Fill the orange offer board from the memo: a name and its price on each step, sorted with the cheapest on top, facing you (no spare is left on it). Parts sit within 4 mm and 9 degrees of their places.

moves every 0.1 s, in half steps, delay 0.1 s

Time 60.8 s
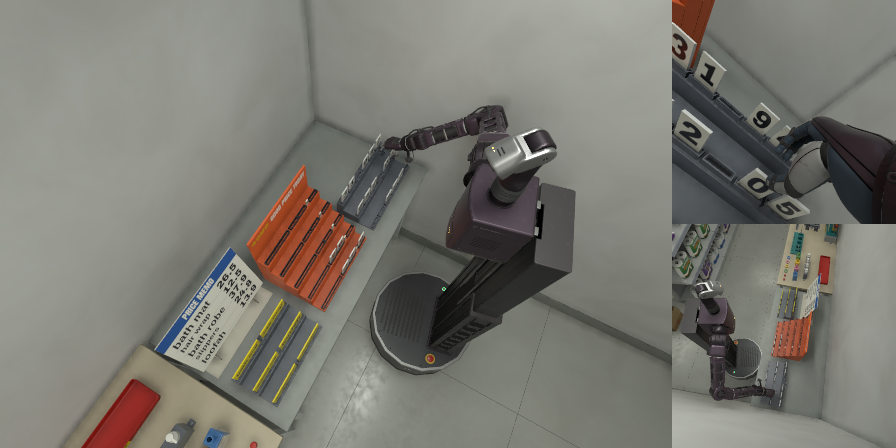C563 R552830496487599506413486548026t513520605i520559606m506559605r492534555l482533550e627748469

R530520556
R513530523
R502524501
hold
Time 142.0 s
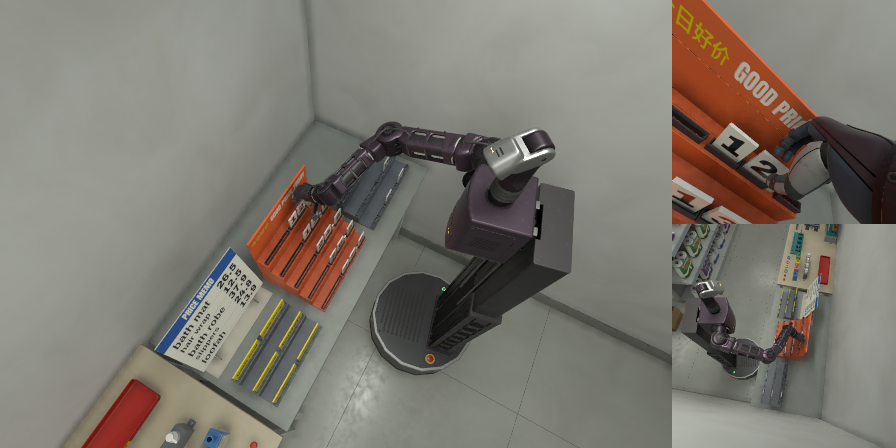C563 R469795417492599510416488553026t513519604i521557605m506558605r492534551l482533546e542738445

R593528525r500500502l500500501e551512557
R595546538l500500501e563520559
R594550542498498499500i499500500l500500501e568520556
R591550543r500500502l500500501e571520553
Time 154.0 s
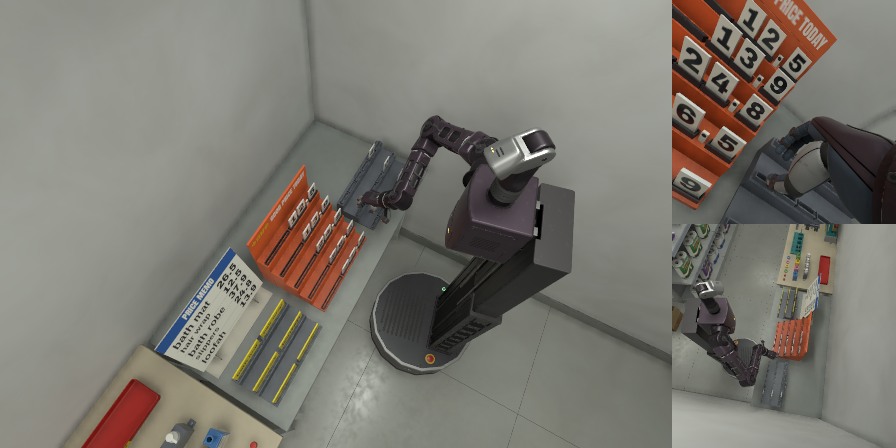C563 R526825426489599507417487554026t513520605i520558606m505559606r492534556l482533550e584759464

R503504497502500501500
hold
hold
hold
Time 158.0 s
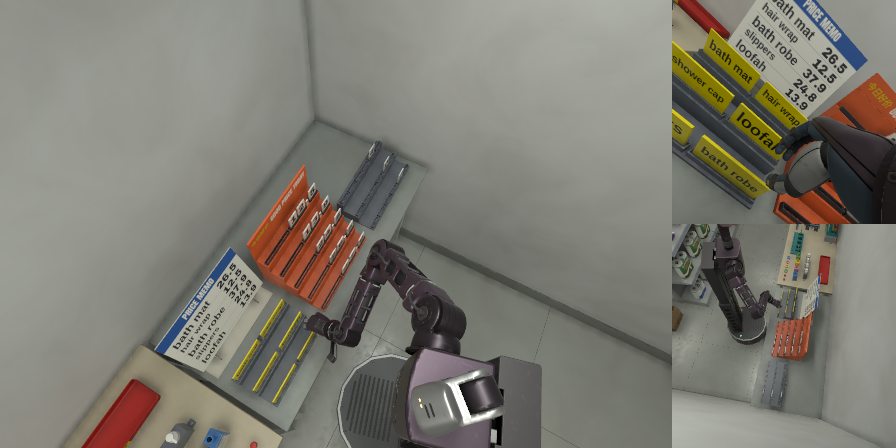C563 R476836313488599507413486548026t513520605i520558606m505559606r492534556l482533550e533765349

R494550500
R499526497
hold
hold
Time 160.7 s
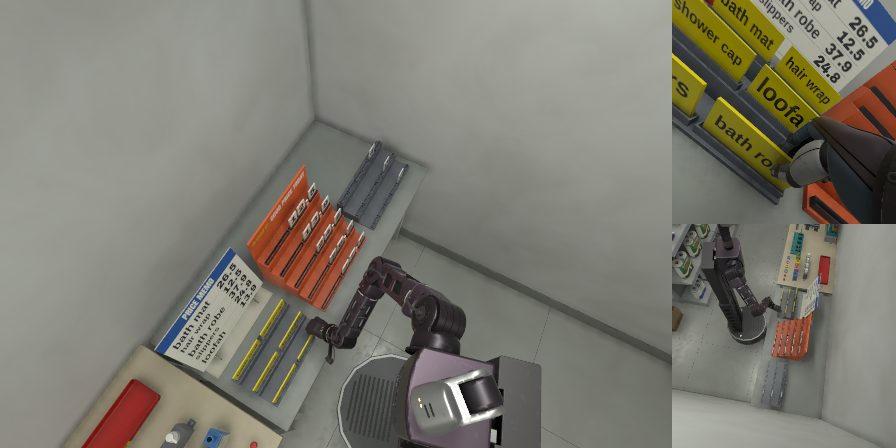C563 R475855315488599507413486548000t513532604i520546605m505546605r492534553l483533548e532771342

R501480498r500500498l500500498
R501458498e497480522
R500432500t501513496m499494497r500500498l500500498e499468535
R503418509e508460545
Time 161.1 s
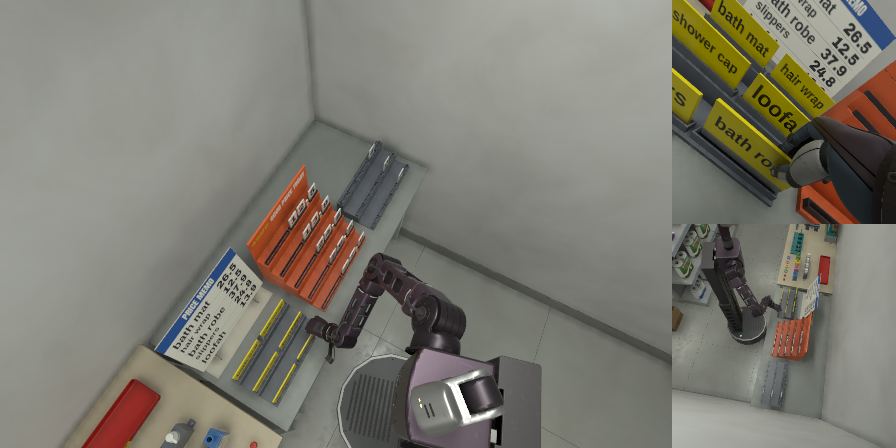C563 R475847315488599507413486548000t513532605i520545605m506545605r492534551l482533546e532768346

R518436540497500501500r500500498l500501498e529452554
R535468573493500502500e548448558
R543492592492500504500t501513495r500501498e558448555
R544500597492500504500e558450547
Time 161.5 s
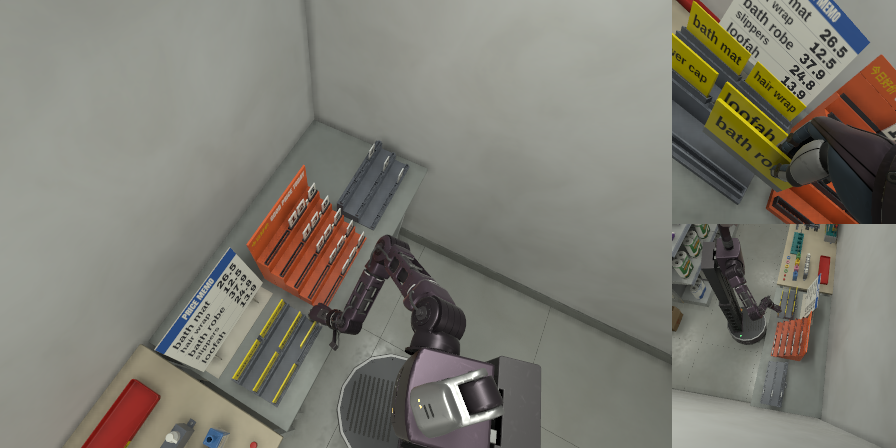C563 R480838327486599504414486548000t512532605i520545605m505545605r492534549l482534544e540758357

R544504597492502504500e555452537
R544506595492502504500e551456530
R544508595494500504500r499501499l500501499e545460523
R542508594494500504500
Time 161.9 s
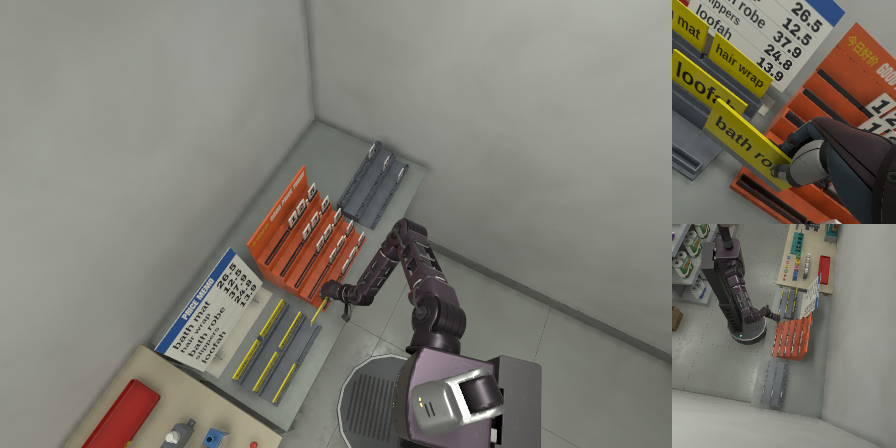C563 R488839345484599499414486550000t512532605i520545605m505545605r492535548l482534544e548750363

R541510592494500504500
R537516580
R523526550
R507530517
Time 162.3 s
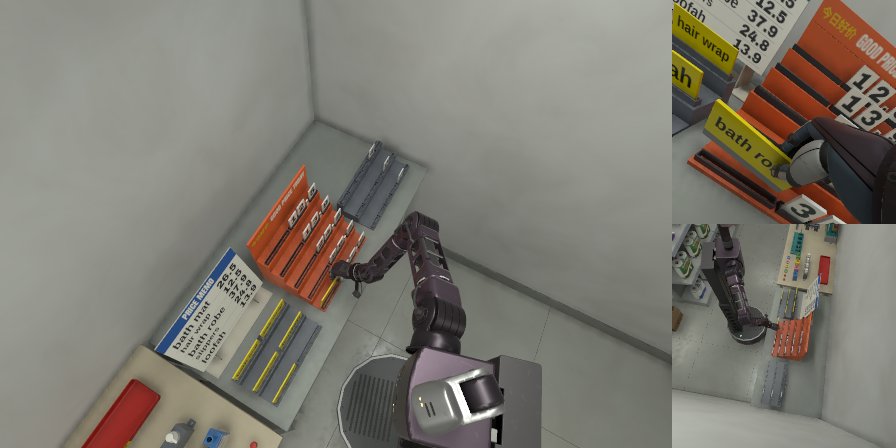C563 R497843364481598496414486550000t512532605i520545605m505545605r491536547l482535543e556746365

R498522499
hold
hold
R501498498
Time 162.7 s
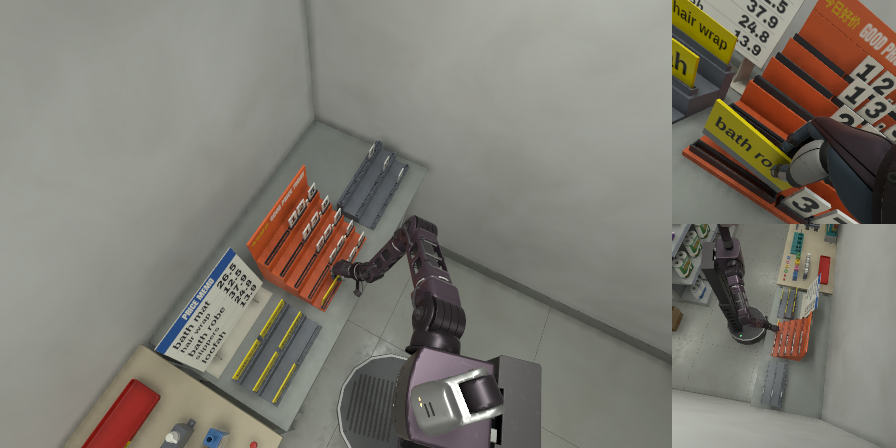C563 R497846364481598496415486550000t512532605i520545605m505545605r491536547l482535543e556748364

hold
R497500497499498496500
R493504496497494491500
R492506497495494490500
R496508499
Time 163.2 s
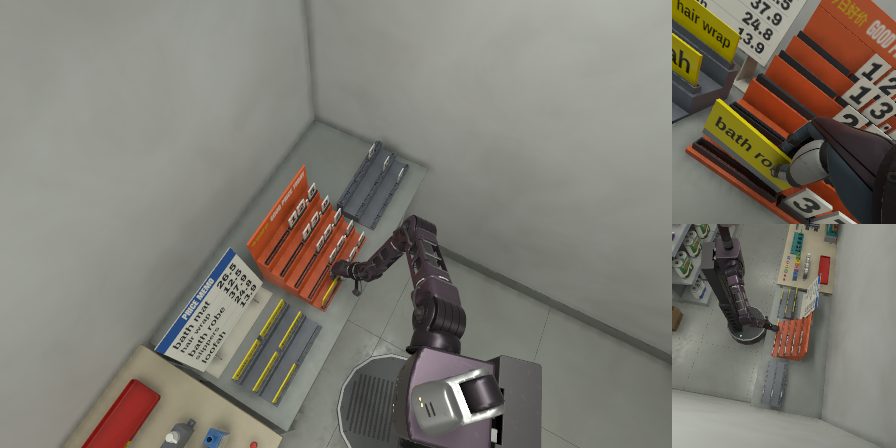C563 R496847363485599494413490548000t512532605i520545605m505545605r491536547l482535543e555748364

R499510497499500497500
R501512498501500498500
R501510498
R501510498
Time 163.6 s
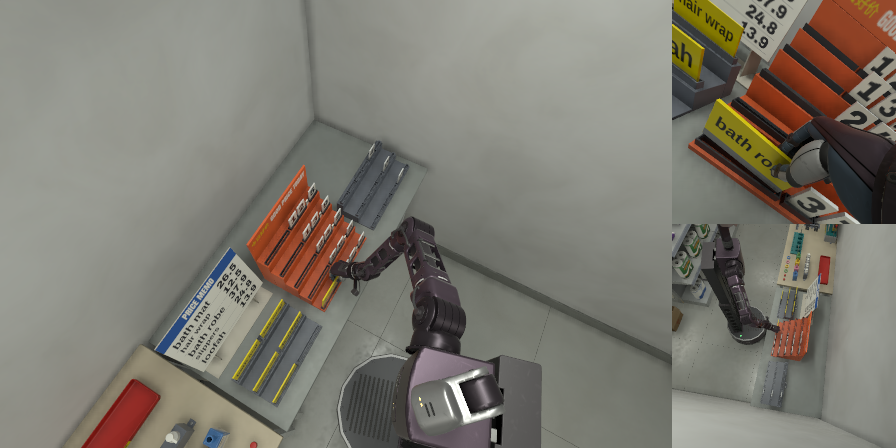C563 R496849364488599493412492548000t512532605i520545605m505545605r491536547l482535543e553749363

R500510500
R502510501
R503508503
R500508500503500499500
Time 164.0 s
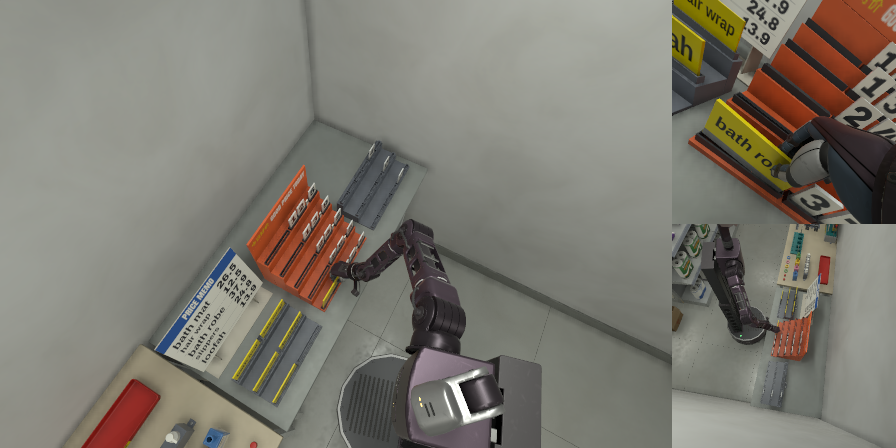C563 R496852364488599493412492547000t512532605i520545605m505545605r491536547l482535543e553752362

R497508495508500496500
R494508492510500495500
R495506490510500495500
R498502493508500496500
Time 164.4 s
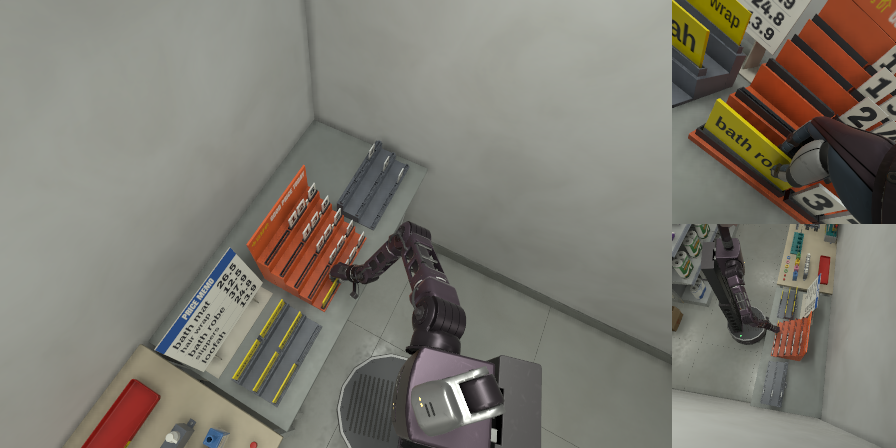C563 R496853363490599498412492547000t512532605i520545605m505545605r491536547l482535543e552753361

hold
hold
Rt501512496i499494498
R499498497t500505498i500498499m500498499
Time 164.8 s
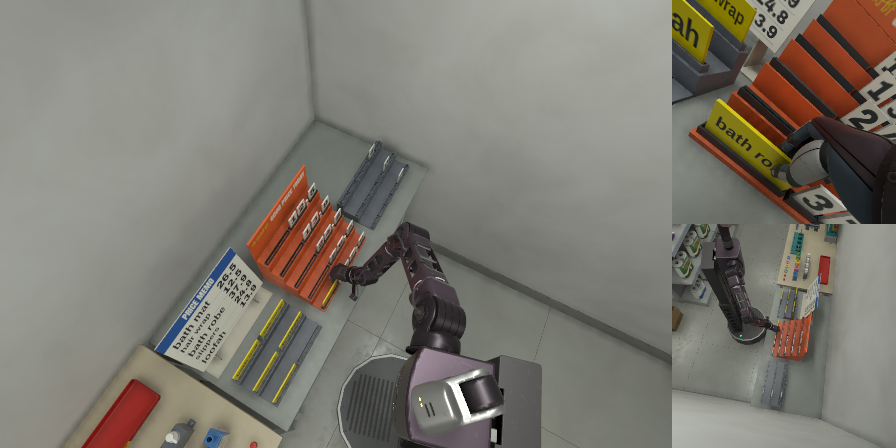C563 R496854363491600501412492547000t512532605i520545605m505545605r491536547l482535543e551753361

R498496499t500499500i500501500m500501500e495496503
R500492500t500497500i500503500m500503500e494492504
R500474500t500496500i500504500m500504500
R499454497t500488500i500512500m500512500r500499502l500499501
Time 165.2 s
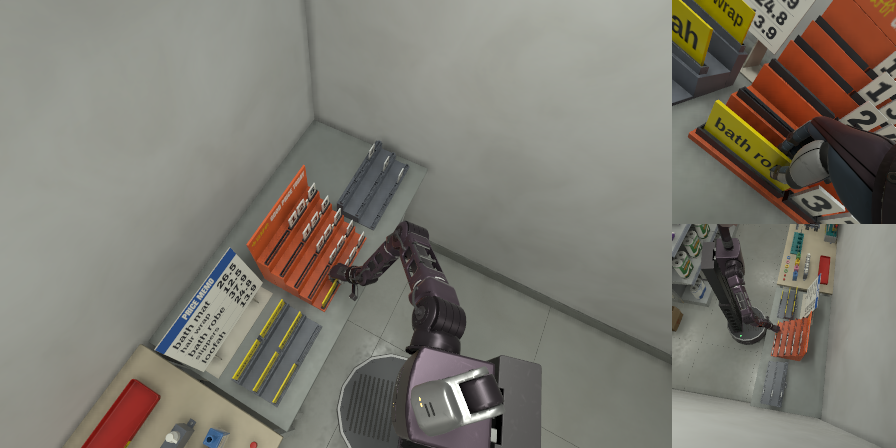C563 R496853363491600500412492547005t512530605i520548606m505547605r491536547l482535543e550752362

R491428491t500490500r500499505l500498505
R480416479r500500504l500499504
R456430456t500498500r500500502
R431456435r500500502l500500501
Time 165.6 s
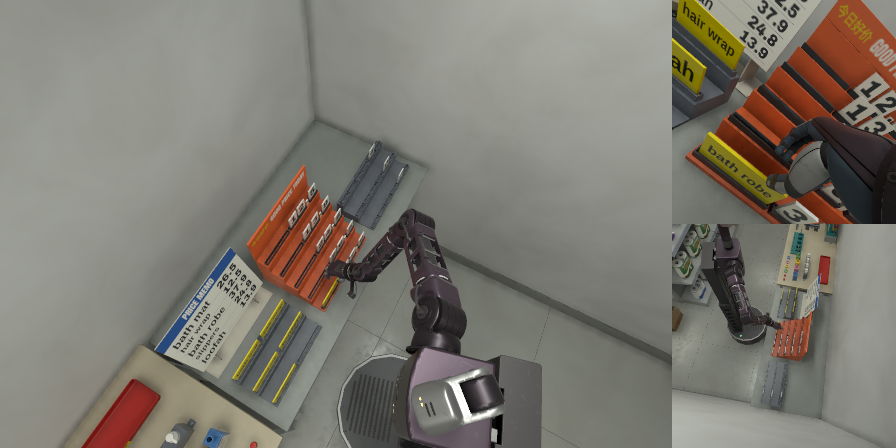C563 R493838361491600501412492547026t512520605i520559606m506558605r491535551l481533547e553743366

R418472422502500501500l500500501e444518490
R415476419e435522485
R415478419501500503500r500500502l501500501e434526478
R417478420503502503500l501500501e432530471
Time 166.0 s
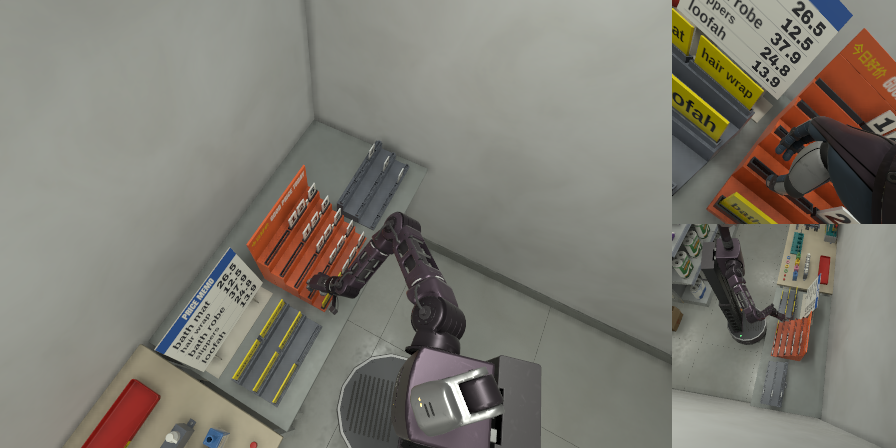C563 R474832343491600502412491547027t512520605i520559606m506559605r491535553l481533548e540746364

R415480419l501500501e427530465
R419480420504500501500r500500501l500500501e427526461
R417480420l500500501e424522456
R415480419503500503500r500499501e422522449
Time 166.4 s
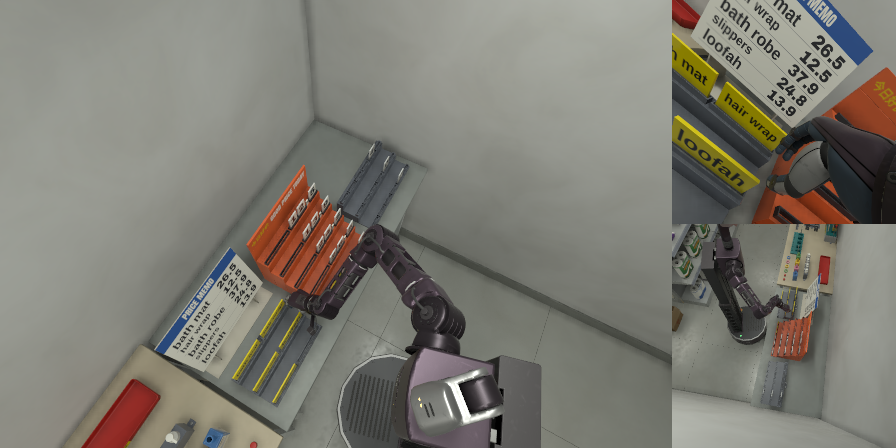C563 R457827327490599504413489547027t512520605i520559606m506559605r491535555l482533549e524752355

R417480420e424518443
R417478420503502503500
R419480420
R420482418
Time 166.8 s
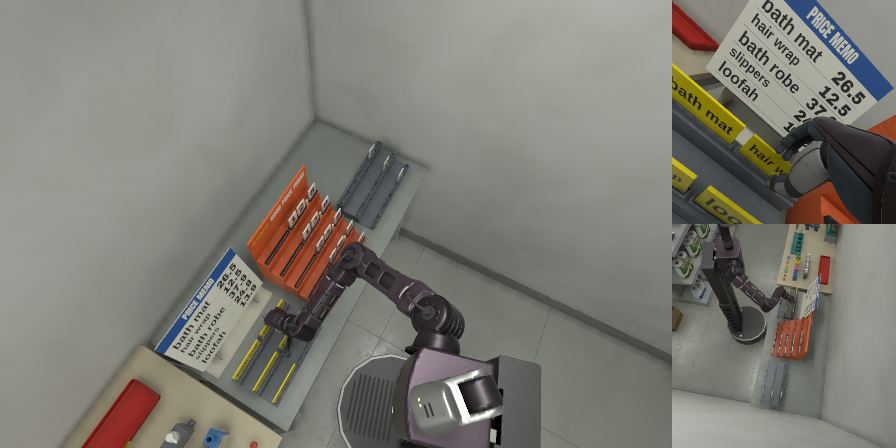C563 R440824311488599506413487548027t512520605i520559606m506559605r492534555l482533549e509755342

R418484422502500501500e432502420
R427490427e440498421
R453508451
R480526477
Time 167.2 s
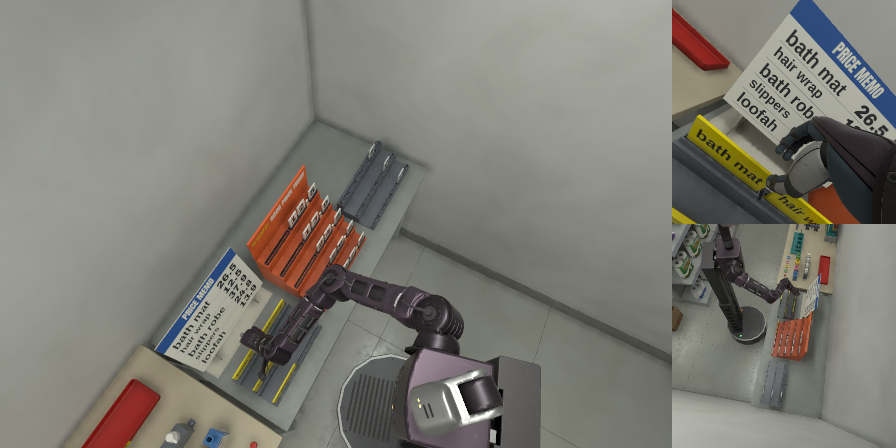C563 R426822298488599506413487548027t512520605i520559606m506559605r492534555l482533549e498756330

R497522497l500499501
R503508499
hold
hold
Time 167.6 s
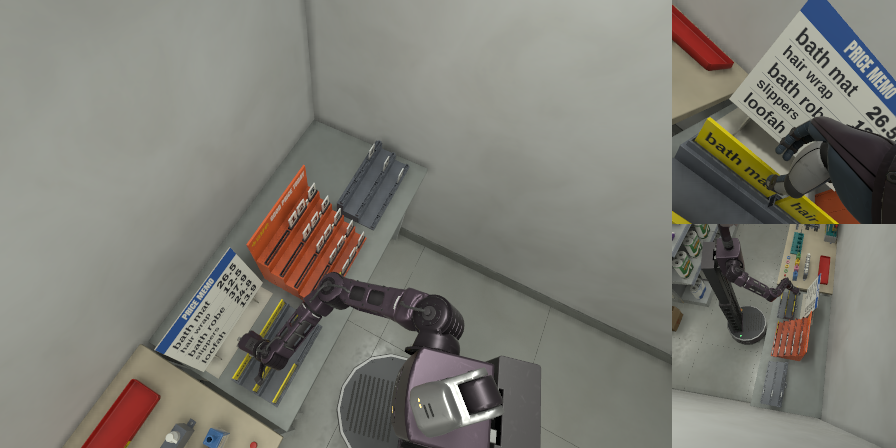C563 R425826297488599506413487548027t512520605i520559606m506559605r492534556l482533550e497758324

hold
hold
R503502499t500503500i500498500m500498500
R503514499t500507500i500494500m500495500
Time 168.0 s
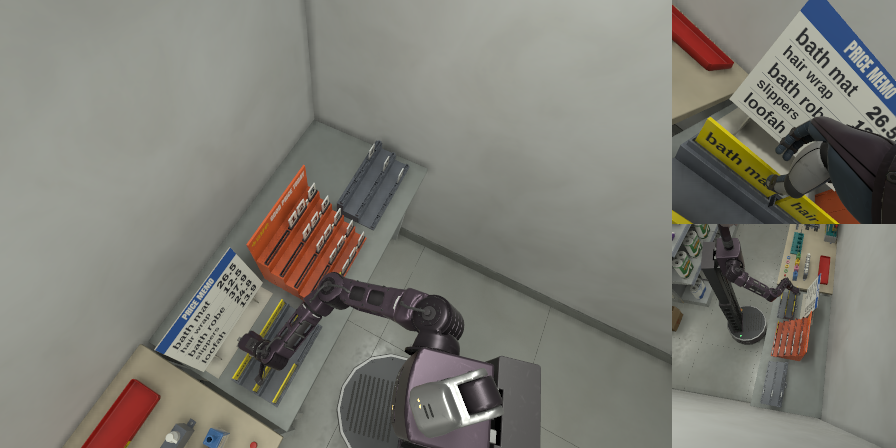C563 R425826297488599506413486548027t512520605i520559606m506559605r492534556l482532550e497758325

R503530499m500495500
R501540498t500506500i500494500m500495500
R501542496t500506500i500494500m500495500
R501526498501500503500t500506500i500494500m500495500
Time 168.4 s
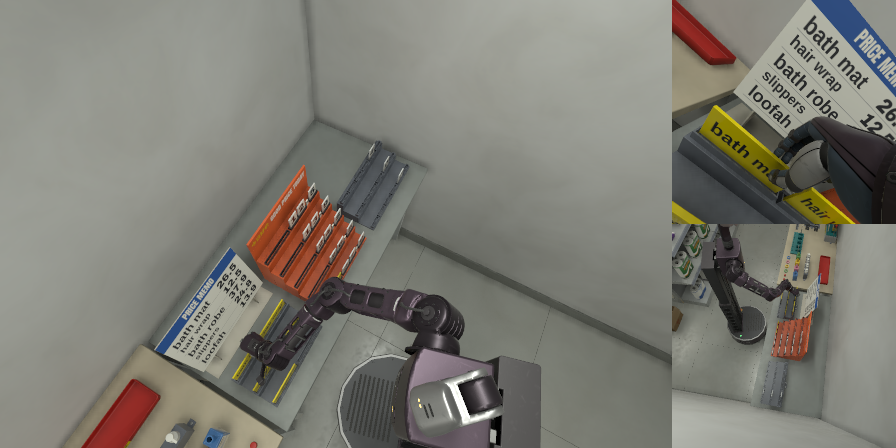C563 R425833297488599506413486548011t512528605i520551606m506552605r492534556l482532550e498761321

Rt500506500i500493500m500494500
R501500498t500506500i500493500m500494500
Rm500494500
Rt500504498m500498499
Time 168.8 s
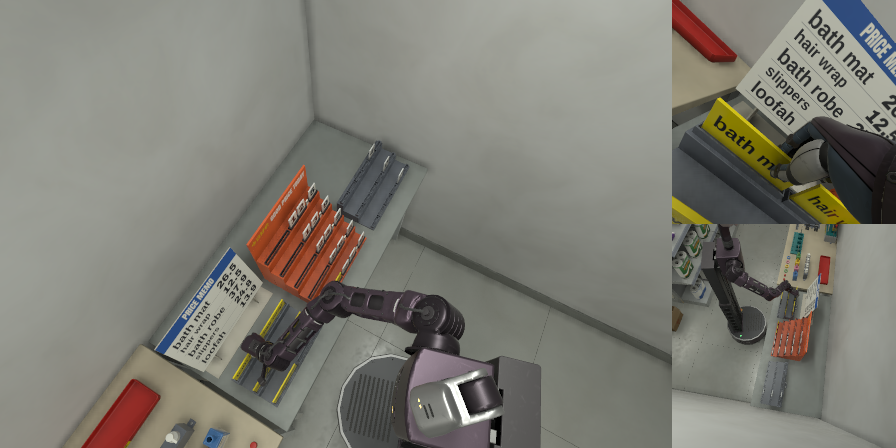C563 R425834297487599507413485548002t512532606i521546607m506547606r492534556l482532550e498762320

Rt501510497i498495498m499498498r500500499l501500499
R501502498t502515494i498493497m499496497r500500497l501500498
Rt502516494m499495497
Rl501500498
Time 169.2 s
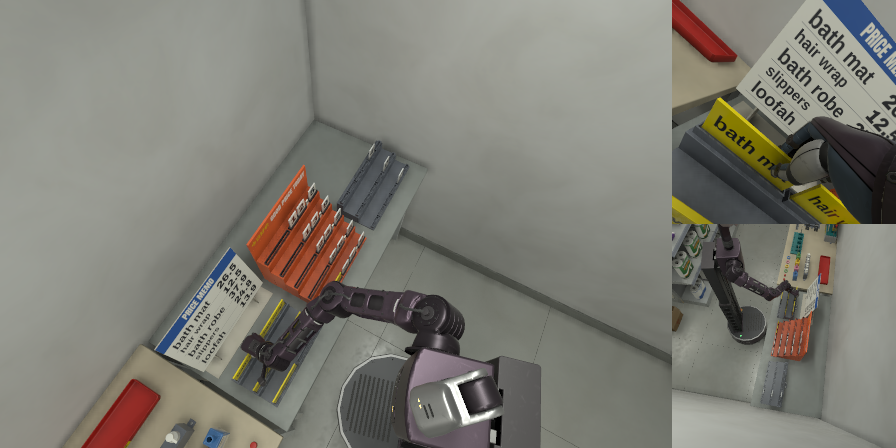C563 R425835297487599507413485548000t512533605i520546606m505546605r492534554l482532549e498762320

R501496498t502513495i498492496m500494497r500500498l501500498
R501476498i497491496r500500498
R501450498e492474529
R503420499i498492497r500500498l500500498e490460543
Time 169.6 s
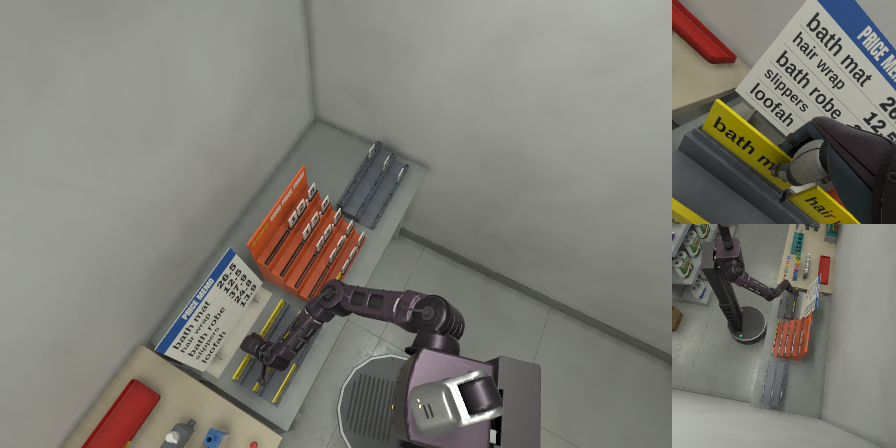C563 R425832297487599507413486548000t512533605i520546606m505546605r492533552l483533547e498761321

R504398501
R509386505
R516388516498500499500t502514495r500501498l500501498
R537420542e525458571
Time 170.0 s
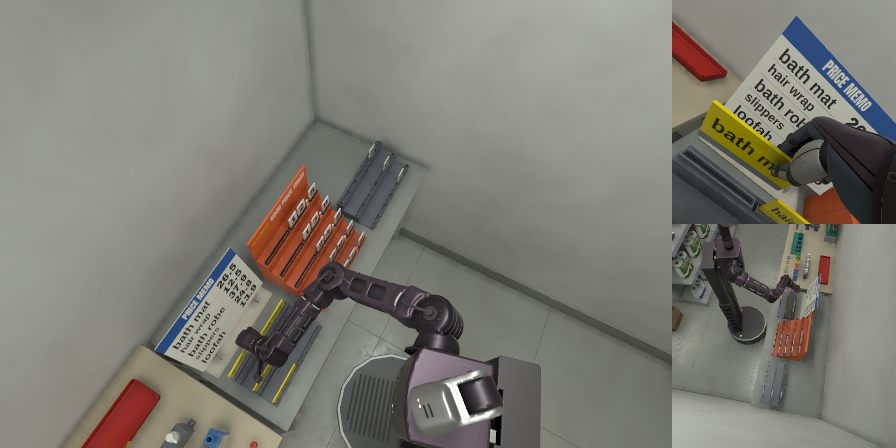C563 R426809298487599506413486548000t512533605i521545606m506546605r492533550l482533545e497751333

R556456567497500501500e548468583
R570494582495500503500e569484584
R573520585495500503500r500501499l500501499e582494576
R573534585495500503500e584496566
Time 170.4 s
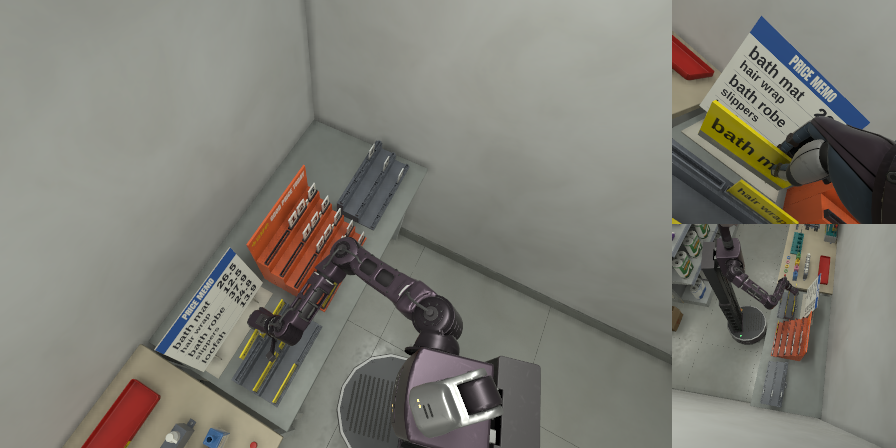C563 R437804312486599504414486548000t512533605i521545606m506546605r492534548l482534544e506746346

R571536585495500503500e585490560
R571536585
R573534585496500501500r499501499l500501500
R573534585495500503500
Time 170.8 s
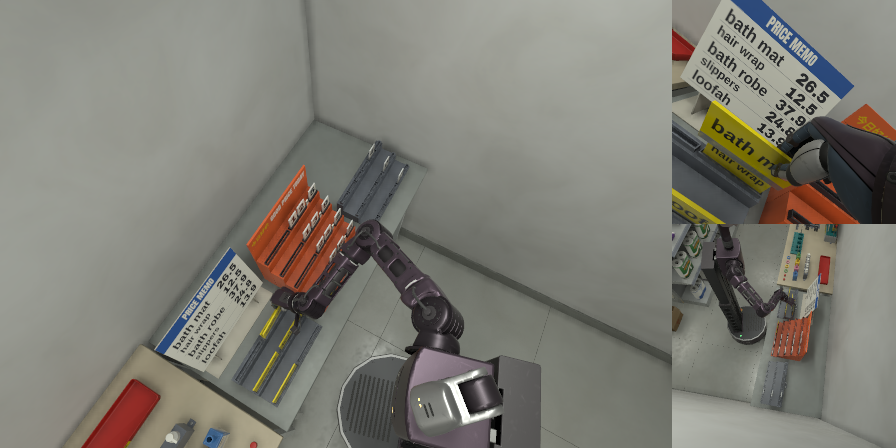C563 R452812330484599501414486548000t512533605i521545606m506546605r492535547l482535543e523745359

R573534585
R573536585497500503500
R571534585495500503500e567478520
R569534584495500503500e558474517
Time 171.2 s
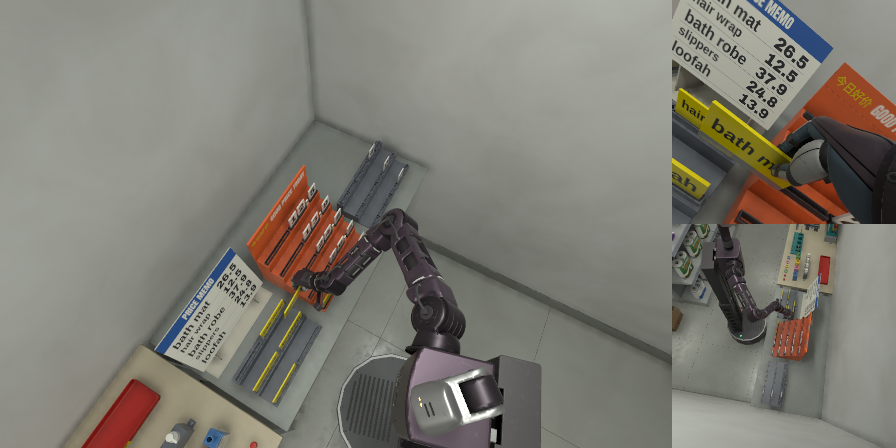C563 R468820350482598497414486549000t512533605i521545606m506546605r491536547l482535543e544740367

R569534584
R568536582
R563540576
R539542547
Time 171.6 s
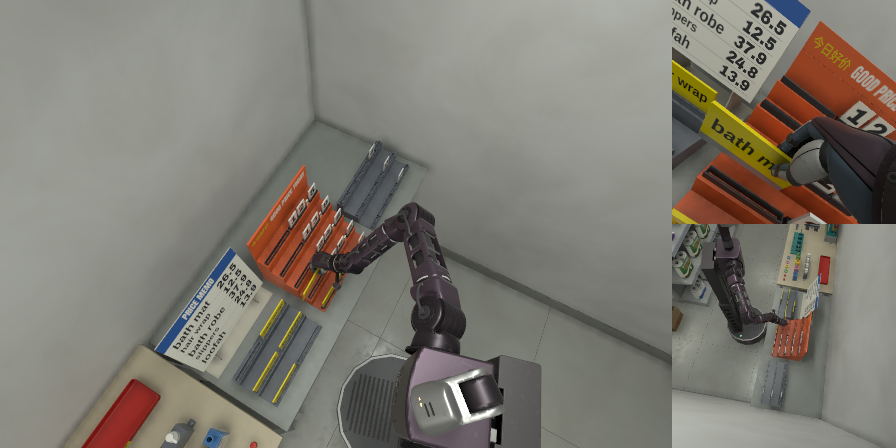C563 R482828367481598496414486549000t512533605i521545606m506546605r491536547l482535543e553738368

R517542518500502500500
R502526501
hold
hold
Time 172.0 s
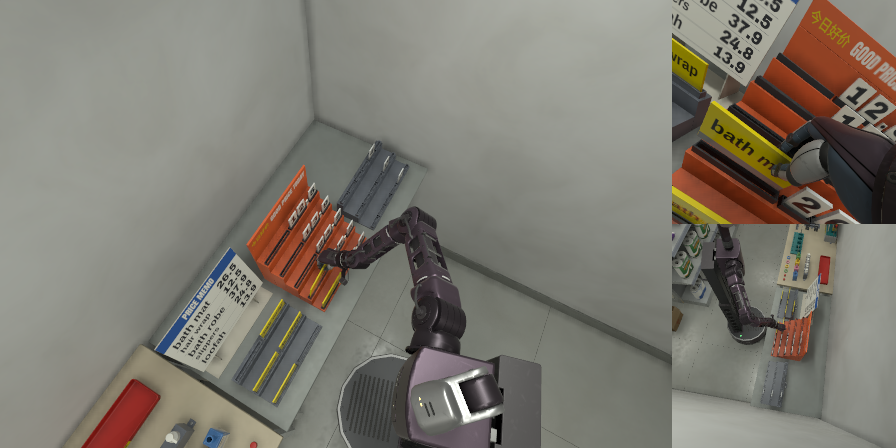C563 R484834370481598495414486550000t512533605i521545606m506546605r491536547l482535543e553741367

R499498497
hold
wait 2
R497498497
hold
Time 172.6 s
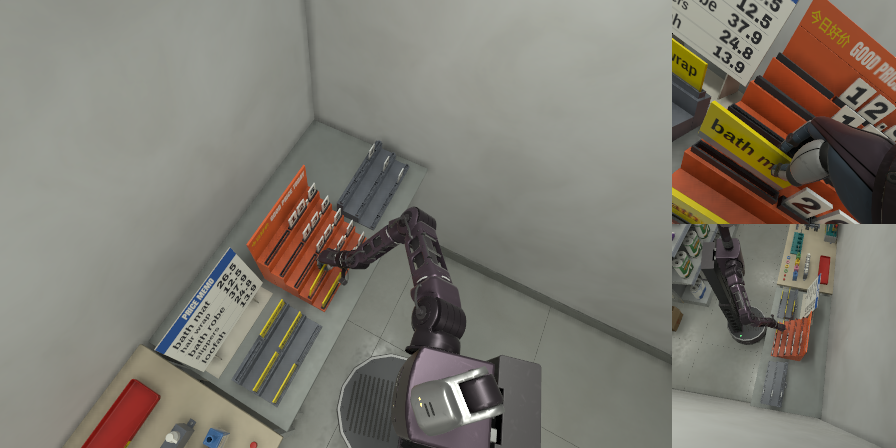C563 R484834370481598496414486550000t512533605i521545606m506546605r491536547l482535543e553742367

hold
hold
R501500498499502497500
R500502500497506489500
R498504499498506487500
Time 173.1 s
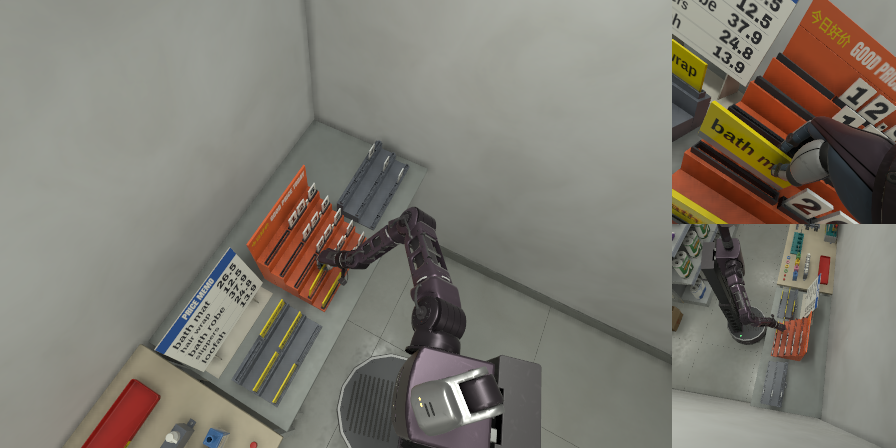C563 R484834370483598495415487551000t512533605i521545606m506546605r491536547l482535543e552741367

R498508499
R501510498
R501510498500502500500
R501510498
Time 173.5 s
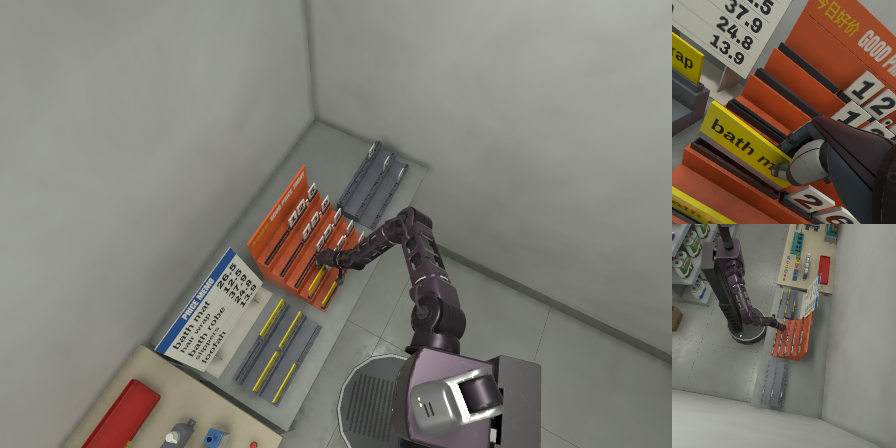C563 R484836370488599495415492553000t512533605i521545606m506546605r491536547l482535543e551742367

R501512498
R500510500
R501508503
R503508503
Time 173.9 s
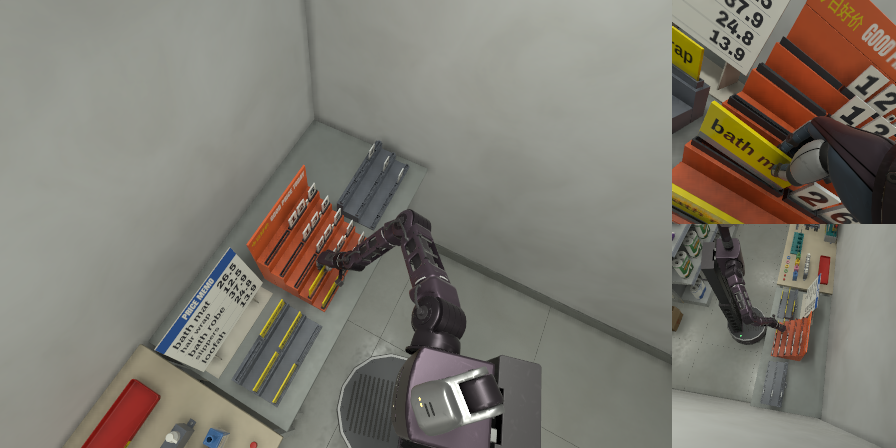C563 R484838370487599495416492553000t512533605i521545606m506546605r491536547l482535543e550744366

R503510499503500499500
R499508496508500496500
R496506492510500495500
R495506490510500495500
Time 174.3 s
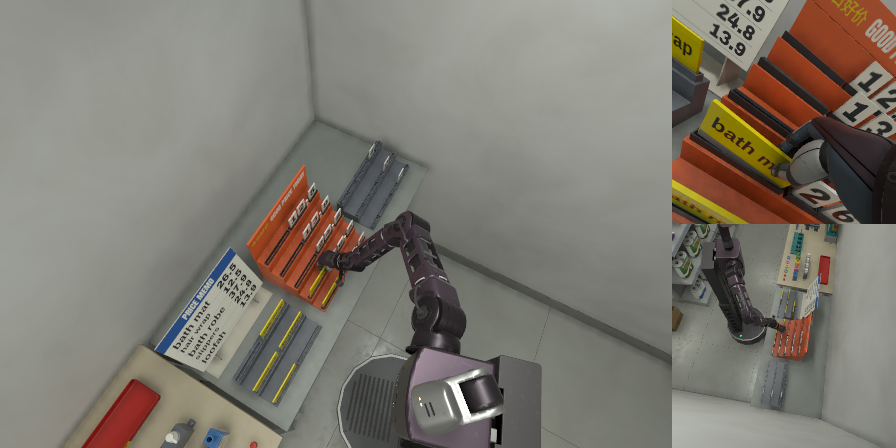C563 R484840371488599497416492553000t512533605i521545606m506546605r491536547l482535543e549745365

hold
R499500496503500499500
hold
hold
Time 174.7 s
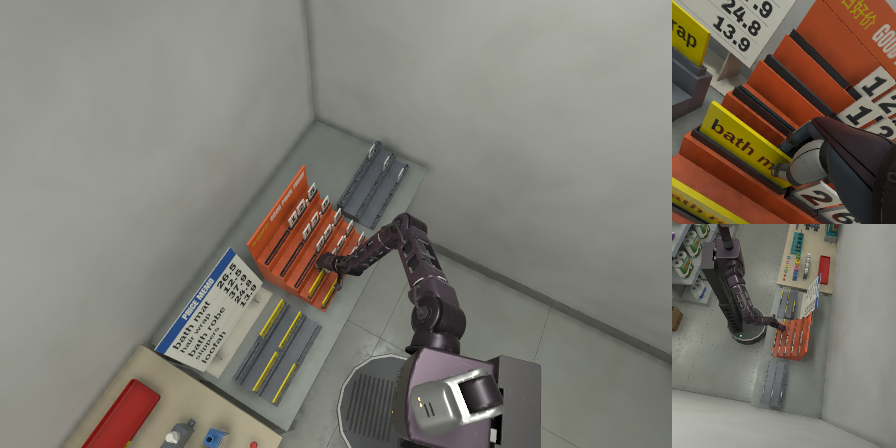C563 R484841370491600502416491553000t512533605i521545606m506546605r491536547l482535543e548746365

hold
hold
Rt503514495
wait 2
Rt502509497i498495498m500497498
R501498498t500502500i500499500m500499500
R501496498t500498500i500502500m500501500
R501492498t500497500i500503500m500503500
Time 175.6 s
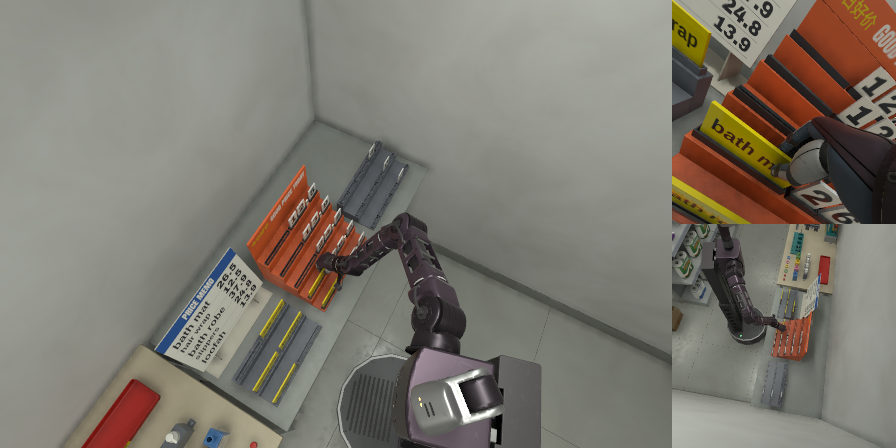C563 R484841370491600502416491553002t512532605i520546606m506547605r491536547l482535543e548746365

R501476498t500494499i501509500m500507499r500500501l500500501
R499456497t500488499i500512500m500513500r500500503l500498502e506464515
R497432489t500490499m500509500r500499503l501497503
R490424472t500494500r500498505l500499503
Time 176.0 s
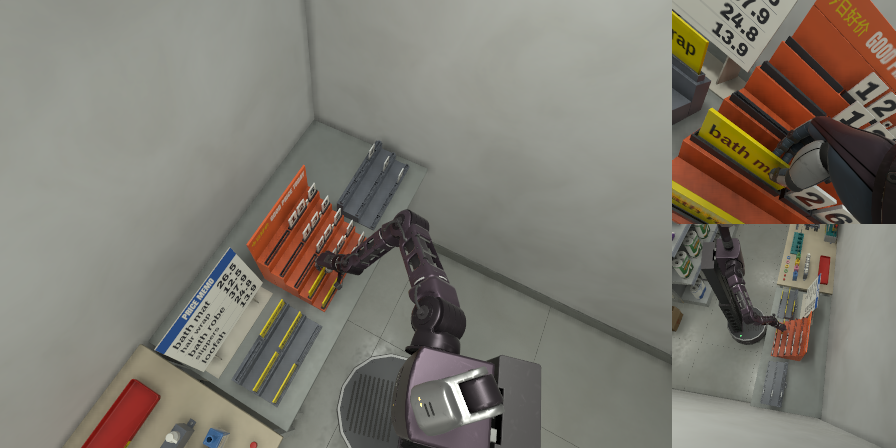C563 R484835369491600502416491553020t512523604i521556606m506557605r491536549l481534544e549740367

R482450439r500499503l500500502
R471484408500498500500r500500503l500500501
R464508391502498501500i499500499r500500502l501500501
R464516391502498501500l501500501e449546477
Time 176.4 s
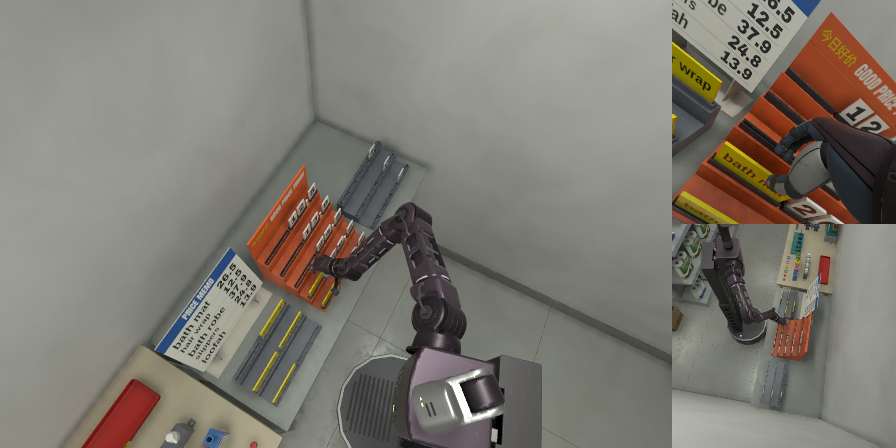C563 R481826359491600502415491553027t512520604i521559606m506559605r491534552l481533547e548738368

R466518392502498501500r500500502l501500501e442550470
R466518392504498501500l500500501e442552464
R467518390504496501500l500500501e443556456
R468520393l500500501e445554450
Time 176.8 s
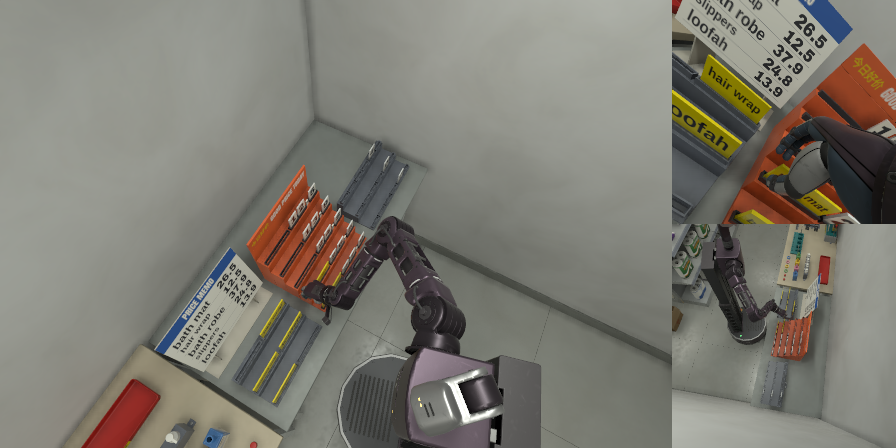C563 R474830337490599504415490551027t512520605i520559605m506559605r491534555l482533548e537749362

R468520393502498501500l500500501e445554444
R466518392502498501500e446554436
R466518392503498503500l501500501e447550430
R468520393503498503500e449546424
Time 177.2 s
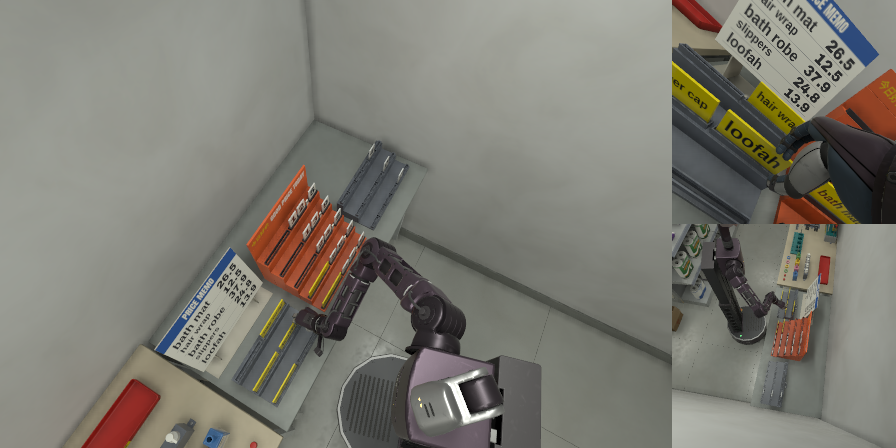C563 R467834315490599505414489549027t512520605i520559605m506559605r491534555l482533549e525760350

R468520393e451542418
R468520394502498501500e455538413
R468522394e461534409
R472526406e468528411
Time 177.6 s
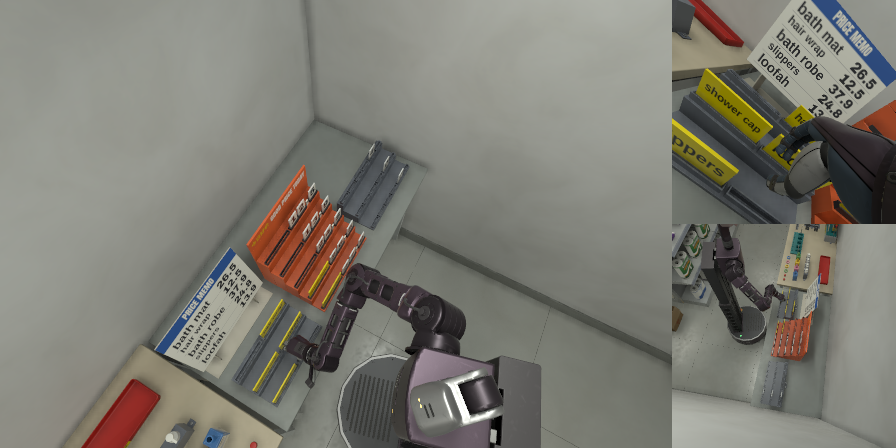C563 R460838293488599507413487548027t512520605i520559605m506559605r491534555l482533550e515769333

R482532439
R494534475
R499524496
hold
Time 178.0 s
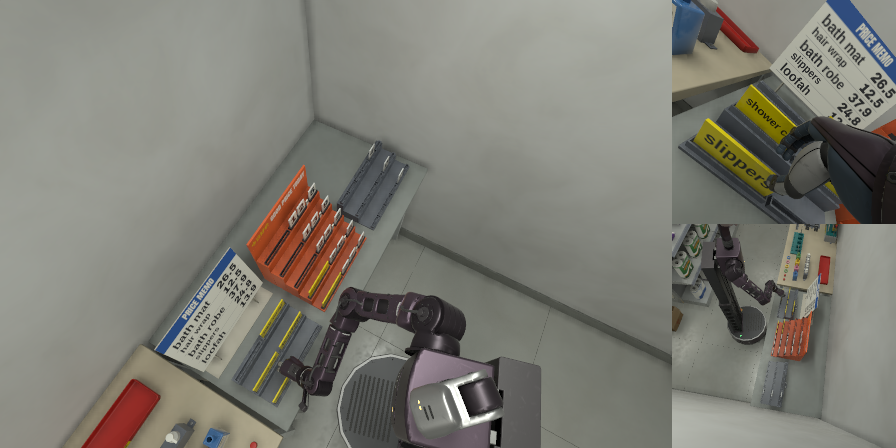C563 R456845280488599507413486548027t512520605i520559605m506559605r491534555l482533550e511774319

hold
hold
R501500498
hold
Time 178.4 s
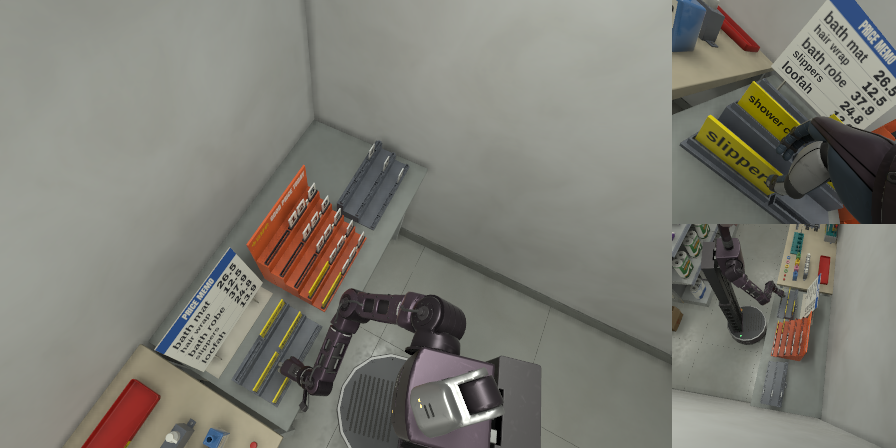C563 R456846280488599507413486548027t512520605i520559605m506559605r491534555l482533550e511774318

hold
hold
R499514497t500505500i500497500m499496500
R499530497
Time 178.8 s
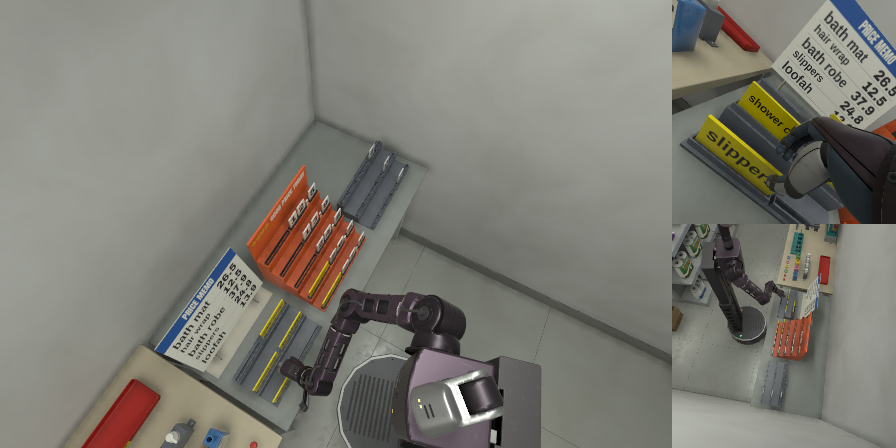C563 R456846280488599507413486548027t512520605i520559605m506559605r491534555l482533550e512774318

R499540496t500505500i500497500m500495500
R501538498t500504500i500497500m500496500
R501526498t500504500i500497500m500496500
Rt500504500i500497500m500495500
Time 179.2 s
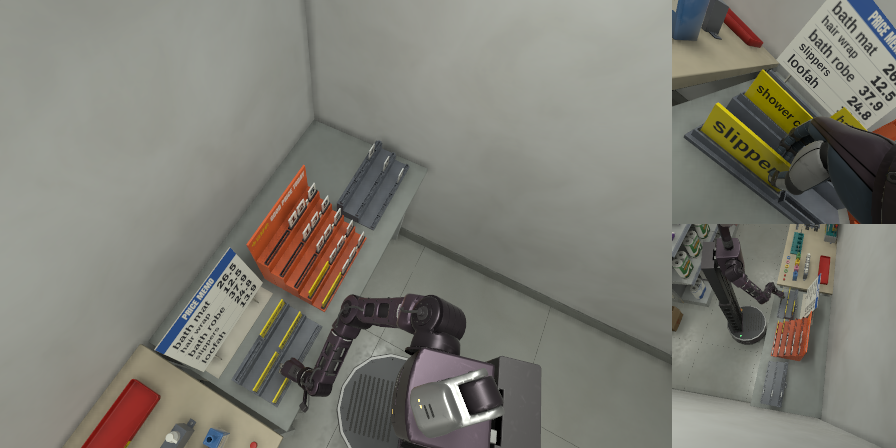C563 R456853280488599507413486548017t512525605i520555605m505553605r491534555l482533550e513777314

Rt500505500i500496500m500495500
Rt500505500m500495500
Rt500505500i500496500m500495500
R500500500t500505500i500496500m500495500
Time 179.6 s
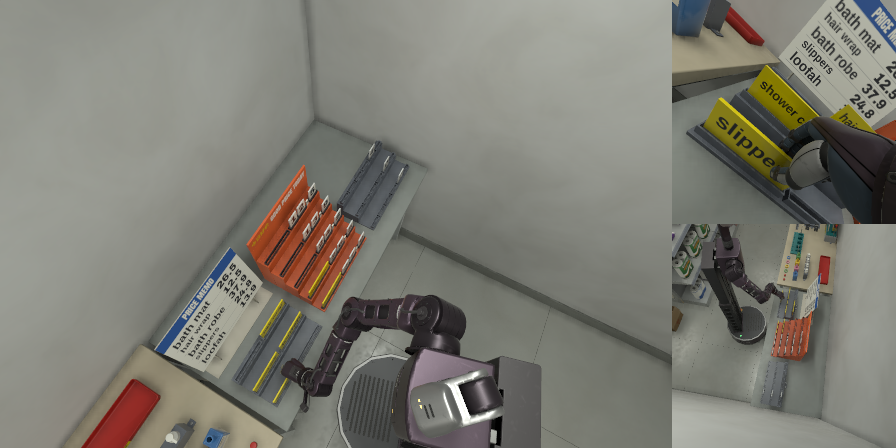C563 R456854280488599507413486548006t512531605i520551605m505548605r491534555l482533550e513777313

Rt500500499m500500499
Rt500500499i500496500m500501499
Ri500496500
R501498498i500495500
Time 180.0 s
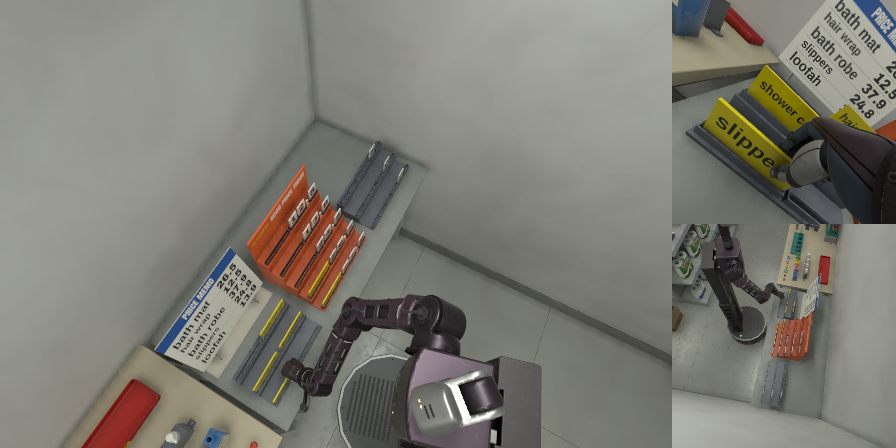C563 R456854280488599507413486548004t512531605i520547605m505547605r491534555l482533550e513777313

R501478498t501505498i500499499m500498499
R501458498t501510497i499498498m500496498r500500498l500500499e491486527
R501450498t501514496i499497498m499494498l500500498e488482530
R501452498t501512496i499495498m499495498r500500498
